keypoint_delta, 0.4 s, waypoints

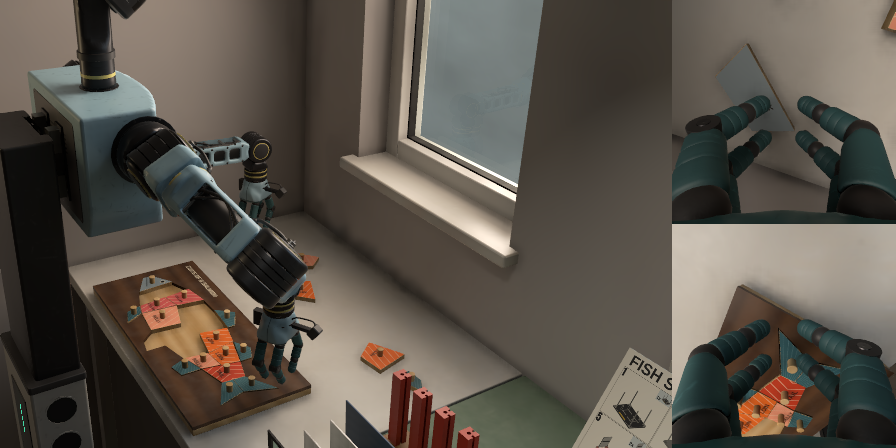R -83 975 1326, 0 100 0, -46 -1 -89, 23, tips 19 -19 131, 19 20 131, -19 20 131, -19 -20 131. L -183 986 1974, -1 100 -1, -49 -1 -87, 23, tips 19 19 131, 19 -20 131, -19 -20 131, -19 19 131. Base. Camera 1872, 1 44 90, 100 -3 0

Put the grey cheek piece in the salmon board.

R496499495499500498503500506t500499500i500501500m500501500r500499500 L497497496502500505498499497i500500500m500500500r500500500 B525514500
